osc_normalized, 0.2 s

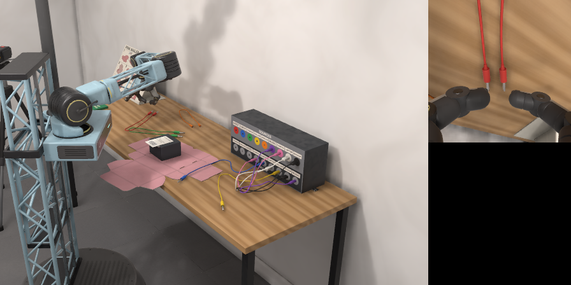R 266 832 82, 8 26 -96, -89 46 5, 22, tips 0 -24 158, 30 125 157, 0 22 160, -30 125 157. Base. Camera 612 -1929 1112, 1 91 -42, 100 -1 0

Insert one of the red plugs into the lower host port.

[-0.027, 0.049, -0.031, 0.000, 0.000, 0.000, 0.70, 0.000, 0.000, 0.000, 0.000, 0.000, 0.000, 0.000, 0.000, 0.000, 0.000, 0.000, 0.000, 0.000, 0.000, 0.000]
